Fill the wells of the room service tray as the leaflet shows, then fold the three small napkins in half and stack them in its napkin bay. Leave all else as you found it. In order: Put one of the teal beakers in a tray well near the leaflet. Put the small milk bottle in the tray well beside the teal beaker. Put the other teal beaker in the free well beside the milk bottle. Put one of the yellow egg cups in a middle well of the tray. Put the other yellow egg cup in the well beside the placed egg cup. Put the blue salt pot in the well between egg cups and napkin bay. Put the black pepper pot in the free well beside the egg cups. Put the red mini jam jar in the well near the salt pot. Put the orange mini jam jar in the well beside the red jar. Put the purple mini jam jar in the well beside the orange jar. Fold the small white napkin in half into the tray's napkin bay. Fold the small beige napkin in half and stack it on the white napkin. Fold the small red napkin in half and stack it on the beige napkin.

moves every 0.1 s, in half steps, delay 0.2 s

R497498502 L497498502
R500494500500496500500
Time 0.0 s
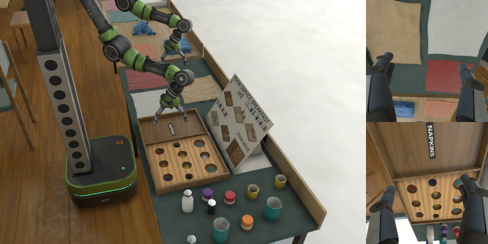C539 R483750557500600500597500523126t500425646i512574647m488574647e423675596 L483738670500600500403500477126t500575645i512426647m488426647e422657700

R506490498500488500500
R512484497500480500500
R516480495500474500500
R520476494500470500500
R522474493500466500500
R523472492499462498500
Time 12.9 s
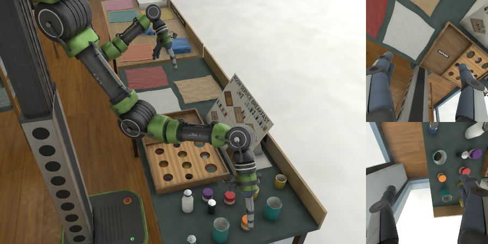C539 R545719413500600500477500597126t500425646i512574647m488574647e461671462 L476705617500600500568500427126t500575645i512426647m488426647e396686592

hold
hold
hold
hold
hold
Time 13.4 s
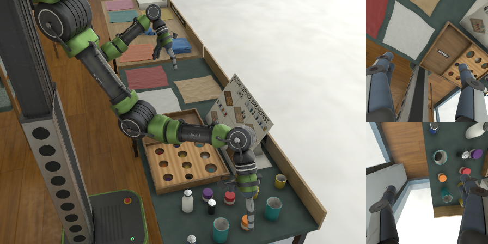C539 R545719412500600500477500597126t500425646i512574647m488574647e461671462 L476705617500600500568500427126t500575645i512426647m488426647e396686592

B505500500
B515500500
B528500499
B539500499
B545500499
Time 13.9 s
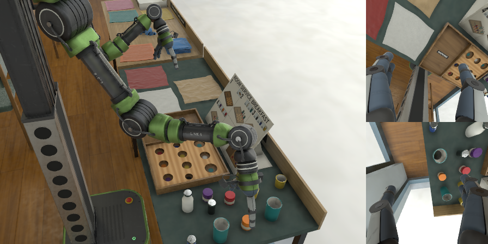C539 R549719413500600500477500597126t500425646i512574647m488574647e467671463 L480704618500600500568500427126t500575645i512426647m488426647e401686593

B545500500
B539500500
B528500500
B513500499
hold
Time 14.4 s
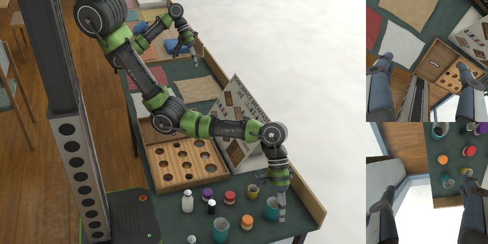C539 R573720419499600500477500597126t500425646i512574647m488574647e487671468 L505705623499600500568501427126t500575645i512426647m488426647e422686598

hold
hold
hold
hold
hold
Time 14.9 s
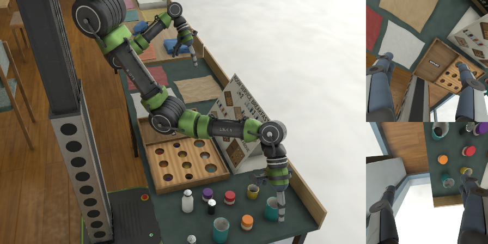C539 R570719417500600500478500597126t500425646i512574647m488574647e487671467 L501704622500600500568500427126t500575645i512426647m488426647e422686598

hold
hold
hold
hold
hold
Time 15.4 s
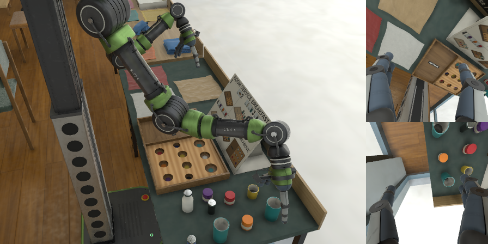C539 R571719418500600500477500597126t500425646i512574647m488574647e487671468 L503705623500600500568500427126t500575645i512426647m488426647e422686598

hold
hold
R498504501 L498504501
R496512501e500516500 L496514501e500516500
R494528499e500532500 L493530500e501532502
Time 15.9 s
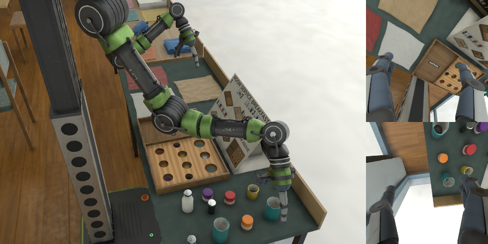C539 R572720418500600500477500597126t500425646i512574647m488574647e487671468 L503705623500600500568500427126t500575645i512426647m488426647e422686598

R496546501e502548499 L496548501e501548502
R498562501e503554501 L498562501e499554498
R499566503e503554501 L499566503e499556498
R498562501e500554500 L498564501e499556498
R498554501e500554500 L498558501e500556500
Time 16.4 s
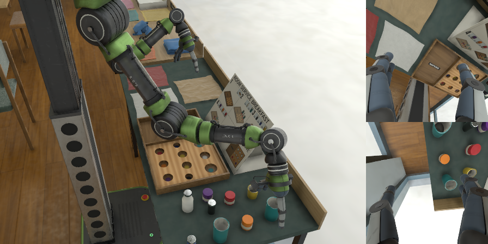C539 R571731418500600500477500597126t500425646i512574647m488574647e487680468 L503716623500600500568500427126t500575645i512426647m488426647e422694598

R496552501e502554499 L496554501e501556502
R496550501e502554499 L496552501e503556501
R497552502e502554499 L496554501e503556501
R498552501e503554501 L498554501e503556501
R498552501e503554501 L498554501e503556501
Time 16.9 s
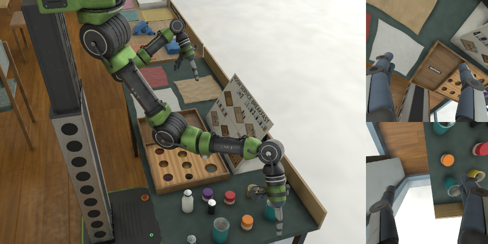C539 R571742418500600500477500597126t500425646i512574647m488574647e487691468 L503727623500600500568500427126t500575645i512426647m488426647e422706598

R498552501e502554499 L498554501e503556501
R498546501e502554499 L498548501e504556502
R498534501e502548499 L498536501e508548504
hold
hold
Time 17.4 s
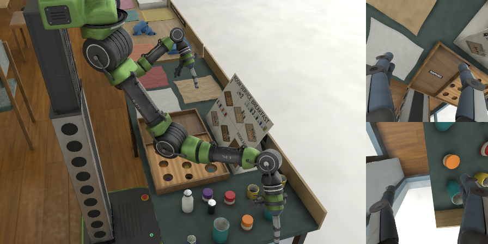C539 R571751418500600500478500597126t500425646i512574647m488574647e487702468 L503737623500600500568500427126t500575645i512426647m488426647e422717598

hold
R496500501
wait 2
R499500506500498500500t500501500i500499500m500499500
R503498512500496500500t500503500i500497500m500497500
R508498523500494500500t500506502i500496501m500496501
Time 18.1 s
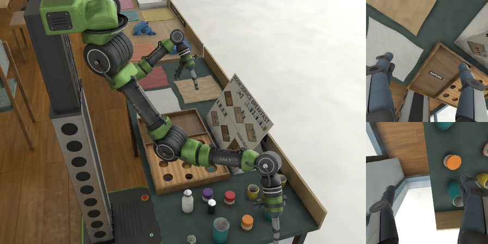C539 R571752418500600500477500597126t500425646i512574647m488574647e487704468 L503737623500600500568500427126t500575645i512426647m488426647e422718598

R514498532500490500500t500503500i500498500m500498500
R519500543500486500500
R521500551500482500500t500506502i500495502m500495502
R522500555500482500500t500501499i500498499m500498499
R523498557500482500500t500507499i500493499m500493499
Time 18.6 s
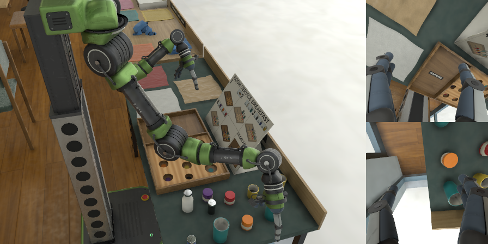C539 R574752423500600500471500596123t500430646i512570647m488570647e488704470 L503737623500600500568500427126t500575645i512426647m488426647e422718598

R525498556500482500500t500501500i500499500m500499500
R525498556500482500500t500511502i500493502m500493502
R525498556501482497500t500503499i500496499m500496499
R525500556501480497500t500505499i500491499m500491499
R525500556502480499500t500505498i500493498m500493498
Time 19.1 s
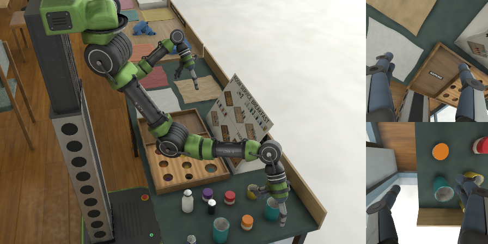C539 R580752435499600500458500591104t500440647i512561648m488561648e489704474 L503737623500600500568500427126t500575645i512426647m488426647e422718598

R525500556500482500500t500504500i500498500m500498500
R521498551500484500500t500514500i500492501m500492501
R518498541500486500500t500504500i500495500m500495500
R513498530t500502499i500496499m500496499
R506498520500494500500t500501500i500499500m500499500
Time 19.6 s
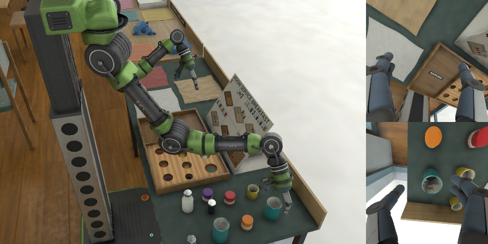C539 R585752446500600500447500585084t500451646i512551647m488551647e491704477 L503737623500600500568500427126t500575645i512426647m488426647e422718598

Rt500499500
R499498506
hold
hold
Ri500500499m500500499
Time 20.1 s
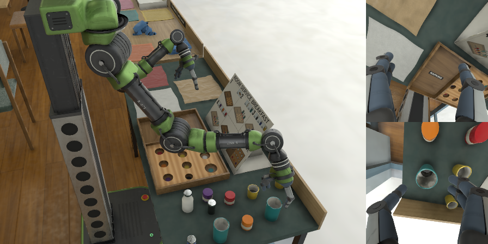C539 R586752448500600500445500584085t500449646i512550646m488550646e491703478 L503737623500600500568500427126t500575645i512426647m488426647e422718598

hold
R499498498
hold
hold
R499498498
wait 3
R498502501
R498508501i500499500m500499500
R498518501t500501499
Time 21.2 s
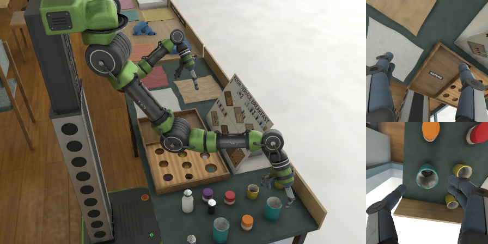C539 R586752448500600500445500584085t500449646i512550646m488550646e491703478 L503737623500600500568500427126t500575645i512426647m488426647e422718598

R498528501t500499499
R498538501501498497500t500503500i500496500m500496500
R498544501t500501500i500499500m500499500
R497548502t500505500i500497500m500497500
R497548502t500501500i500499500m500499500
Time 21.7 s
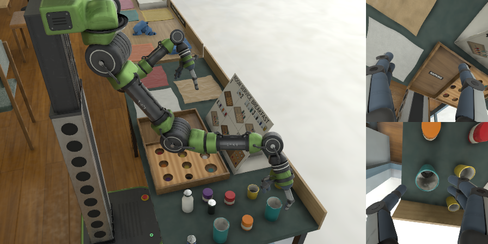C539 R586758448500600500445500583081t500450645i512548646m488548646e491703478 L503737623500600500568500427126t500575645i512426647m488426647e422718598

R498544501t500501500
R498536501
R498526501
R498516501
hold
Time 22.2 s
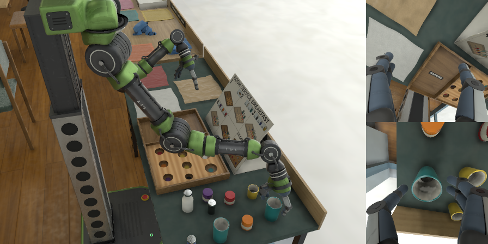C539 R586767448500600500445500583079t500452645i512547646m488547646e491703478 L503737623500600500568500427126t500575645i512426647m488426647e422718598

hold
hold
Rt500505500i500495500m500495500
Ri500494500m500494500
Rt500505500
Rt500505500i500495500m500495500
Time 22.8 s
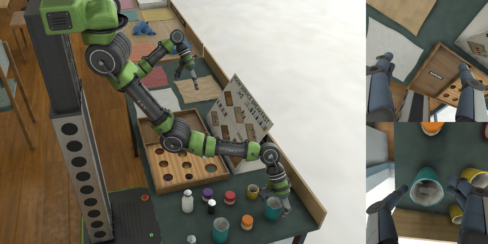C539 R586768448501600500445500583072t500455645i512544646m488544646e491703478 L503737623500600500568500427126t500575645i512426647m488426647e422718598

Rt500505500i500495500m500495500
Rt500505500i500495500m500495500
Rt500505500i500495500m500495500
Rt500505500i500495500m500495500
Rt500505500i500495500m500495500
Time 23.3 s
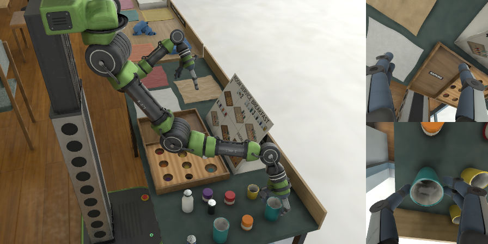C539 R586768448501600500445500583060t500461645i512538646m488538646e491703478 L503737623500600500568500427126t500575645i512426647m488426647e422718598

Rt500505500i500495500m500495500
Rt500499500i500499500m500495500
Rt500501500m500499500
Rt500506499i500496500m500497500
Rt500511498i500493499m500495499
Rt500513498i500492499m500493499
Rt500511498i500492499m500492499
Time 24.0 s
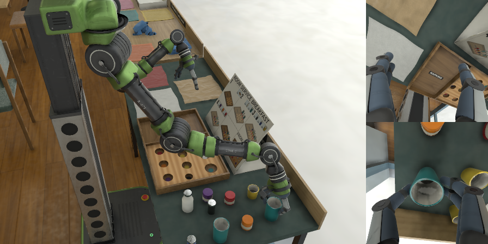C539 R586768448501600500445500583050t500466645i512534647m488533647e491703478 L503737623500600500568500427126t500575645i512426647m488426647e422718598

Rt500511498i500490499m500491499
Ri500490498
Rm500491498
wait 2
R498490501
R498480501
R498458501
R496438501
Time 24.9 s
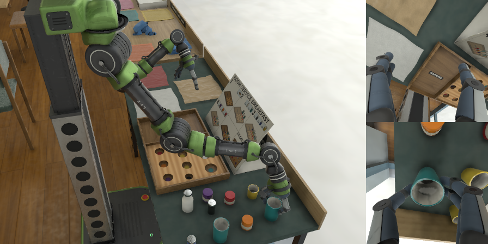C539 R586768448501600500444500583049t500467645i512533646m488532646e491703478 L503737623500600500568500427126t500575645i512426647m488426647e422718598

R492418503
R486410507501500502500
R469418523499498503500
R449436539499496503500
R432460552500494500500
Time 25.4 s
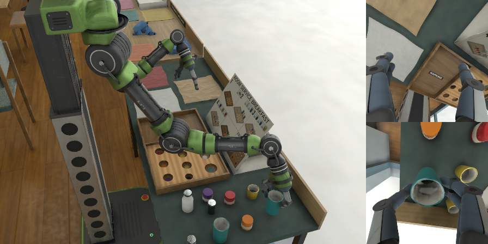C539 R585755449501600500445500583049t500467645i512533646m488532646e489704478 L503737623500600500568500427126t500575645i512426647m488426647e422718598

R422480559500494500500
R417492562500494500500 L496498501
R417496562501494502500
R417498562501494502500
R417498562501494502500
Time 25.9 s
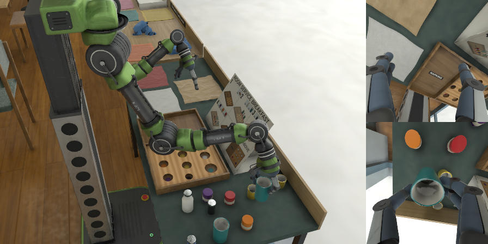C539 R572748459501600500441501581049t500467645i512533646m488532646e475712483 L503737623500600500568500427126t500575645i512426647m488426647e422718598

R417498562500494500500
R418498564500494500500
R418498564500494500500
R420498567501492502500
R424498570501492502500
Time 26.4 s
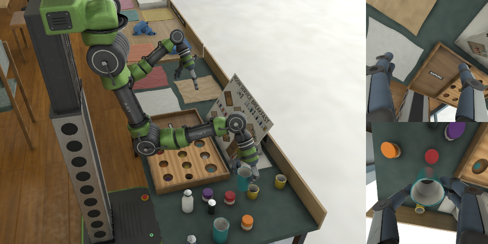C539 R555748472500600500438500578049t500467645i512533646m488532646e459717487 L503737623500600500568500427126t500575645i512426647m488426647e422718598

R429500574501492502500
R433500576500494500500
R436500581500494500500
R441500585500494500500
R446500589501492502500
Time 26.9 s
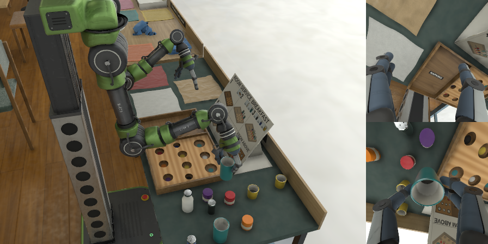C539 R541749487500600500434500575049t500467645i512533646m488532646e446719488 L503737623500600500568500427126t500575645i512426647m488426647e422718598

R453502591501492502500
R455502592501492502500
R462502595503492501500
R466502597502492499500
R469502598
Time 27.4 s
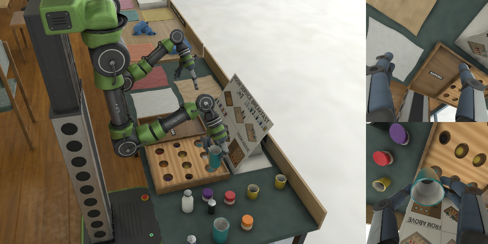C539 R531749505500600499430500572049t500467645i512533646m488532646e442719487 L503737623500600500568500427126t500575645i512426647m488426647e422718598

R471502598500494500500
R471502598501492502500
R471502598501492502500
R471502598501492502500
R471502598502492499500
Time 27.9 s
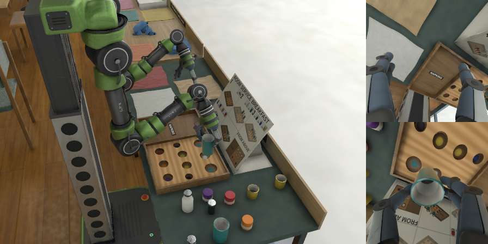C539 R525750525500600499427501568049t500467645i512533646m488532646e444719490 L503737623500600500568500427126t500575645i512426647m488426647e422718598

R471502598502492499500
R474506594
R478518575501494502500
R484530552
R489532527
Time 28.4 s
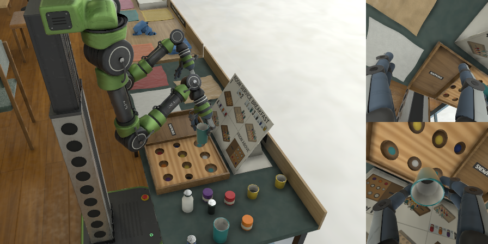C539 R520751545501600500424501564049t500467645i512533646m488532646e449718496 L503737623500600500568500427126t500575645i512426647m488426647e422718598

R495526511
hold
hold
hold
hold
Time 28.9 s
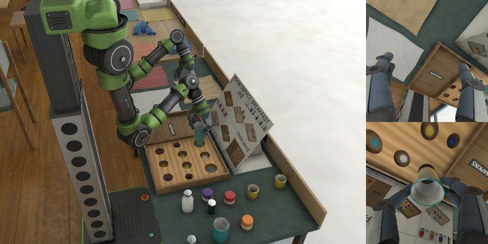C539 R518756550500600500423500563049t500467645i512533646m488532646e449718497 L503737623500600500568500427126t500575645i512426647m488426647e422718598

hold
hold
R499500498
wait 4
R498502497
R498506497
R498510497
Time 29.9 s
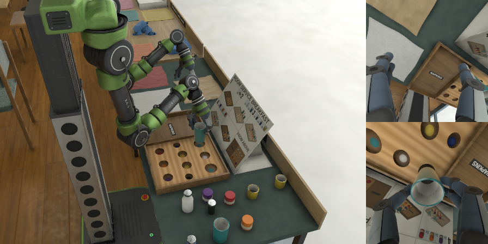C539 R518757550500600500423500563049t500467645i512533646m488532646e449718497 L503737623500600500568500427126t500575645i512426647m488426647e422718598

R498512497
R498512497
R498512497
R498512497
R497512499
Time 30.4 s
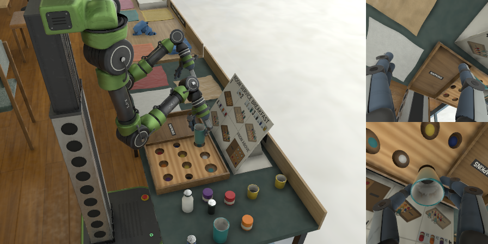C539 R518759549500600500423500563049t500467645i512533646m488532646e448718496 L503737623500600500568500427126t500575645i512426647m488426647e422718598

R497512499
R497512499
R499512498
R499512498
R499512498
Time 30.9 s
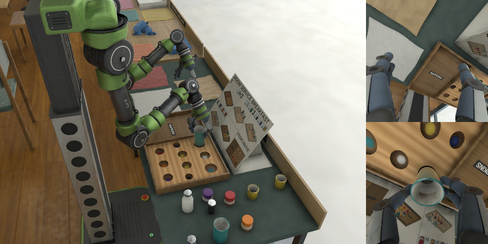C539 R518762549500600500423500563049t500467645i512533646m488532646e448718496 L503737623500600500568500427126t500575645i512426647m488426647e422718598

R499514498
R499514498
R499512498
R497512499
R497512499
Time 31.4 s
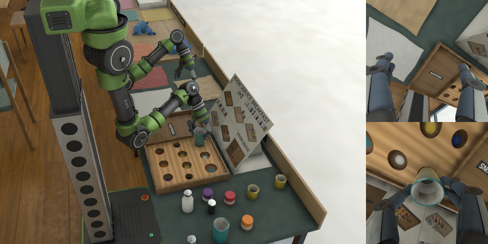C539 R518765549500600500423500563049t500467645i512533646m488532646e448718496 L503737623500600500568500427126t500575645i512426647m488426647e422718598

R497512499
R499512498
R499498498
hold
hold
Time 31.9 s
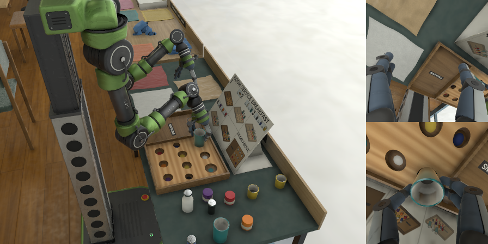C539 R518767549500600500423500563049t500467645i512533646m488532646e448718496 L503737623500600500568500427126t500575645i512426647m488426647e422718598

R499498498
hold
hold
Rt500506499i500494499m500495499
Rt500501500i500499500m500499500
Rt500499500i500501500m500501500
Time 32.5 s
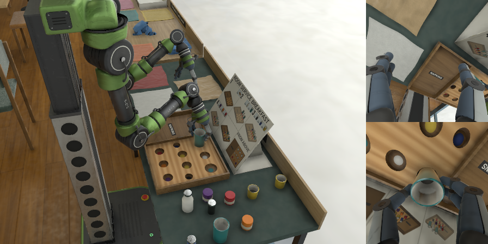C539 R518766549500600500423500563051t500466645i512534646m488533646e448718496 L503737623500600500568500427126t500575645i512426647m488426647e422718598

Rt500498500i500502500m500502500
Rt500497500i500504500m500504500
Rt500494500i500506500m500507500
Rt500492500i500508500m500508500
Ri500506500
Ri500503500
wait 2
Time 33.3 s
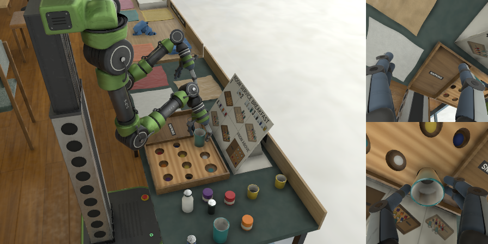C539 R518766549500600500423500563069t500456645i512543646m488542646e448718496 L503737623500600500568500427126t500575645i512426647m488426647e422718598

hold
R499492498
R499480498
R499458498
R499438498
R497420495
R496412486500502500500
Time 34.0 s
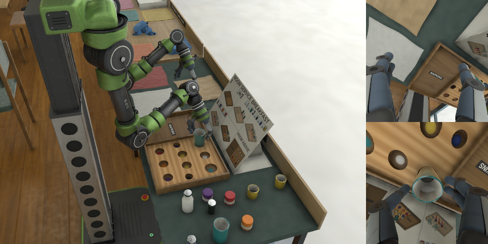C539 R518761549500600500423500563069t500456645i512543646m488542646e448718496 L503737623500600500568500427126t500575645i512426647m488426647e422718598

R491428461500506500500
R486452432500510500500
R483476408500514500500
R480488398500516500500
R480494393500516500500
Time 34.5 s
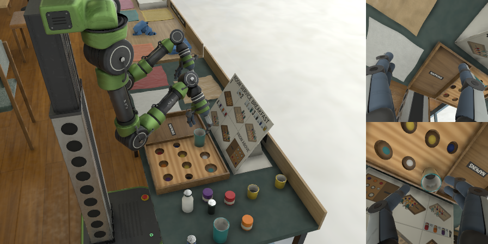C539 R517749541500600500425500567069t500456645i512543646m488542646e446718493 L503737623500600500568500427126t500575645i512426647m488426647e422718598

R480496393499516498500
R480498393499514498500
R481498395497516499500
R481498395498516501500
R481496395498516501500
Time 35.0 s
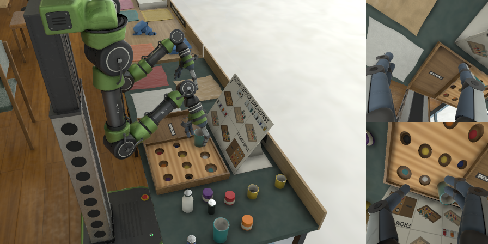C539 R513748519501600501433500574069t500456645i512543646m488542646e435719483 L503737623500600500568500427126t500575645i512426647m488426647e422718598

R481496395500516500500
R480496393499514498500
R480496393499516498500
R480498393499516498500
R481498395500516500500
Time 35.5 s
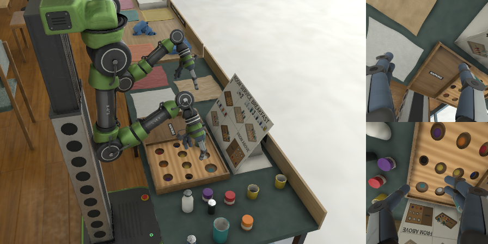C539 R510747498500600501442500581069t500456645i512543646m488542646e423717480 L503737623500600500568500427126t500575645i512426647m488426647e422718598

R481498395498516501500
R481496395497514499500
R479496396497514499500
R479496396499516498500
R480496398500516500500t500501500i500499500
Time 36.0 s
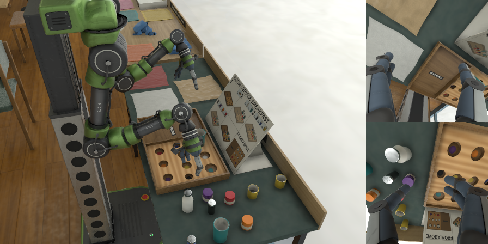C539 R506747475500600501452500587069t500456645i512543646m488542646e415715484 L503737623500600500568500427126t500575645i512426647m488426647e422718598

R481496407498514501500
R484496422497512499500
R489498443
R492498462499506498500
R494500480
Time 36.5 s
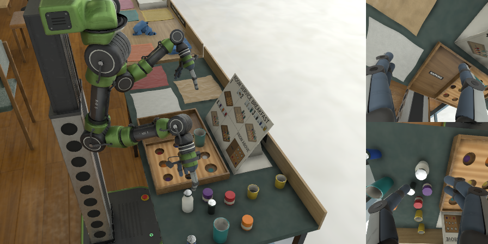C539 R503746459500600500459500591068t500457645i512542646m488542646e415715492 L503737623500600500568500427126t500575645i512426647m488426647e422718598

R496500491
hold
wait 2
R497504499
R497510499
R497522499
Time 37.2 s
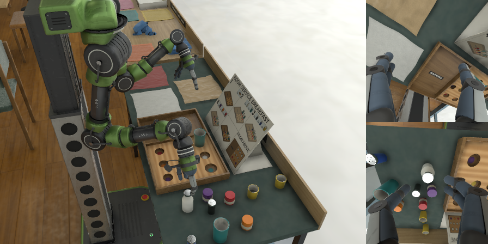C539 R503747457501600500460500592068t500457645i512542646m488542646e415715493 L503737623500600500568500427126t500575645i512426647m488426647e422718598

R498534501
R498548501498500501500
R497556502
R497562502
R496560501
